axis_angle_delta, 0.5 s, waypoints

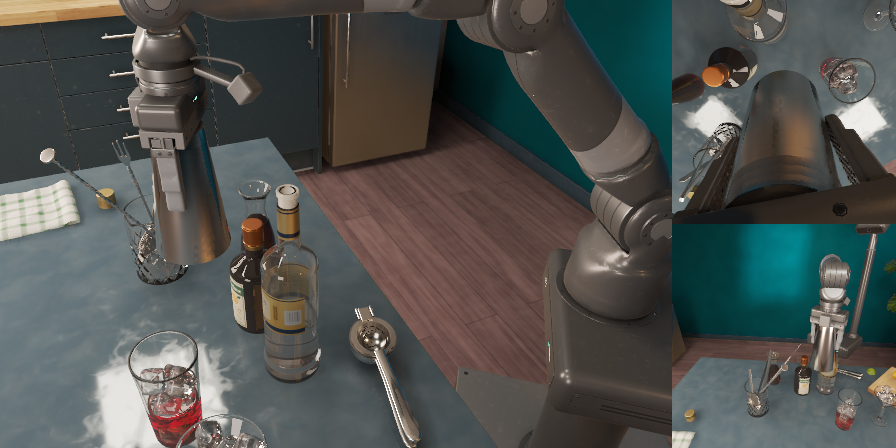R 653 319 324, -1 0 -100, -22 98 0, 76. Camera 335 847 689, 19 -79 -58, -97 -26 2

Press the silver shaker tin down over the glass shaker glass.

position: -0.2 3.5 -0.4; rotation: 0.17 -0.05 0.98 2.6; gripper: 6.1
